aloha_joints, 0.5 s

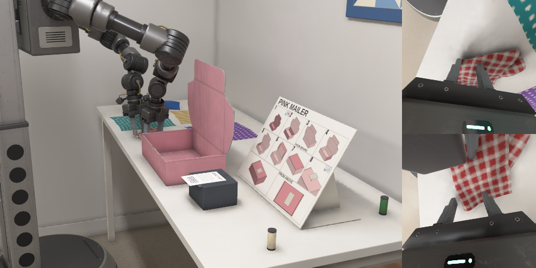R joints 65 34 -108 101 -53 -19 46, 408 -198 807, -4 17 -98, 97 24 0, 58. L joints 65 -12 -112 75 -58 -21 98, 386 -113 807, 4 -17 -98, 97 25 0, 35. Torso joints 856. Base. Camera -464 -1983 1412, 50 81 -29, 85 -52 1
[1.129, -0.211, -1.948, 1.306, -1.004, -0.375, 1.716, 0.32, 1.140, 0.597, -1.884, 1.754, -0.931, -0.331, 0.800, 0.53, 0.856, 0.000, 0.000, 0.000]

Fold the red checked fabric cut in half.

[1.112, -0.225, -1.956, 1.265, -0.988, -0.372, 1.700, 0.32, 1.126, 0.592, -1.887, 1.722, -0.914, -0.321, 0.766, 0.44, 0.856, 0.000, 0.000, 0.000]
